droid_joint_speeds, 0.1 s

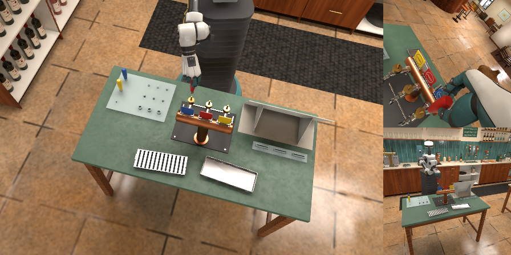R joints 56 5 87 11 -105 -6, 617 -249 387, 2 0 -100, 99 16 2, 18, tips 14 29 124, 23 62 126, 6 62 125, -10 43 56, -22 42 51. Torso joints 437. Base. Camera 1432 -407 1552, -45 10 -89, 10 99 6

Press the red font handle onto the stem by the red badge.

[0.19, -0.45, -0.41, -0.26, 0.19, -0.13, 0.97, 0.000, 0.000, 0.000, 0.000, 0.000, 0.000, 0.000, 0.000, 0.000, 0.000, 0.000, 0.000, 0.000, 0.000, 0.000, 0.000, 0.000, 0.000, 0.00]
